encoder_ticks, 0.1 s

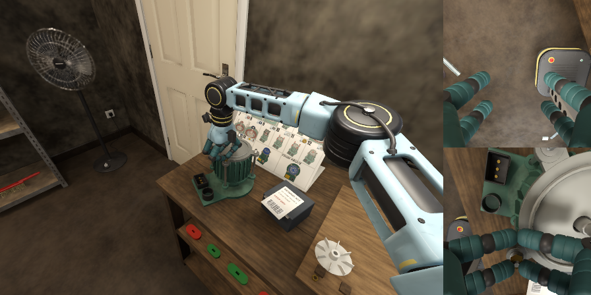R joints 102 26 -103 63 102 -88 104, 593 -174 173, 2 -1 -100, 37 -93 1, 0, tips 19 -6 108, 19 7 108, -19 9 109, -19 -10 109. L joints 129 102 -101 128 -79 116 -60, 303 401 241, 0 0 -100, 0 -100 0, 56, tips 19 36 131, 19 -36 131, -19 -37 131, -19 36 131. Torso joints 620. Base. Head -18 37. Camera 136 -25 575, 76 -25 -60, -31 -95 0
3212,2339,877,2762,3213,1049,3231,0,19,-6,108,19,7,108,-19,9,109,-19,-10,109,3513,3209,899,3507,1153,3362,1363,56,19,36,131,19,-36,131,-19,-37,131,-19,36,131,620,0,0,2048,1845,2465

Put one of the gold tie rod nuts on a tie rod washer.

3226,2350,849,2766,3224,1054,3650,0,19,-6,108,19,7,108,-19,5,107,-19,-7,107,3513,3209,899,3508,1153,3362,1363,56,19,36,131,19,-37,131,-19,-37,131,-19,36,131,620,0,0,2048,1844,2465
